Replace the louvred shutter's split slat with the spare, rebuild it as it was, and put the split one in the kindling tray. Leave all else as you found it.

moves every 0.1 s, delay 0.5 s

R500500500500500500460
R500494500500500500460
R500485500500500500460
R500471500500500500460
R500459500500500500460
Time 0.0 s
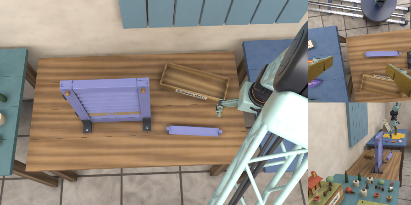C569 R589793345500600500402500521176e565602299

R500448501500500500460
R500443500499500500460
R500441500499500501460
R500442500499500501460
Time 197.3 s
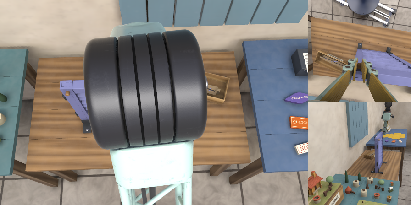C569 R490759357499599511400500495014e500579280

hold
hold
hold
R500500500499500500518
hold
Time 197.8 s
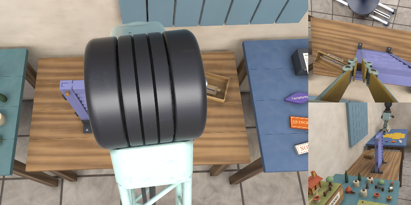C569 R490759357499599511400500495014e500579280

hold
hold
hold
hold
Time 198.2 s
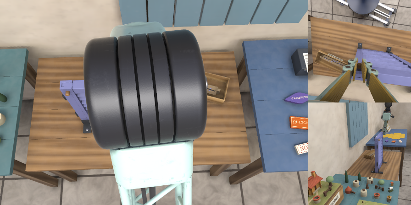C569 R490759357499599511400500495014e500579280

hold
hold
R500500490
R501497479501500500538
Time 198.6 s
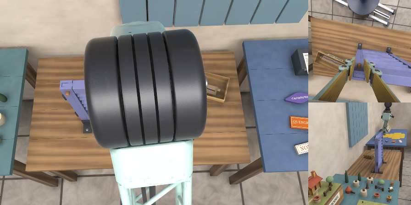C569 R490759357499599511400500495032e500579280

R501487470
R502475467500500500500
R502459468
R501446471
R501443477
R500450483
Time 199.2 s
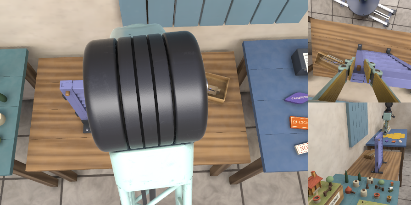C569 R490758352499599512400500495032e500575274

R500464490
R500476494
R500489498
hold
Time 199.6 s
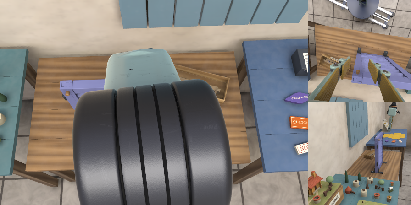C569 R491737338499599514400500495071e503565250

hold
hold
hold
hold
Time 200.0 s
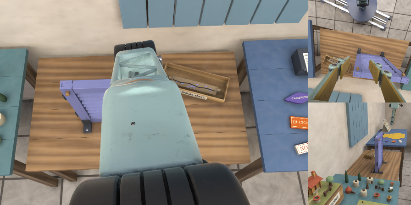C569 R491726335499599513400500495071e504562239

hold
hold
hold
hold
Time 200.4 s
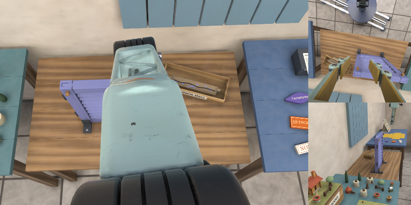C569 R491726335499599512400500495071e504562240

hold
hold
hold
hold
